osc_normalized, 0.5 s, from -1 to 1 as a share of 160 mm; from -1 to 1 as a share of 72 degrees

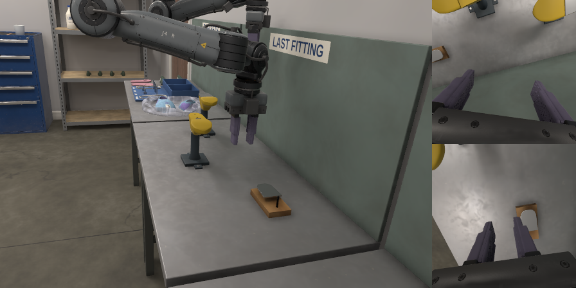R 364 -161 945, -2 0 -100, 90 44 -1, 32. L 354 122 1133, 0 0 -100, 0 100 0, 94. Base. Camera 426 -984 1243, -15 92 -36, 98 17 5

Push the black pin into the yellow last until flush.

[0.566, -0.433, -0.308, -0.001, -0.006, 0.001, 0.40, 0.000, 0.000, 0.000, 0.000, 0.000, 0.000, -1.00, 0.000, 0.000, 0.000]
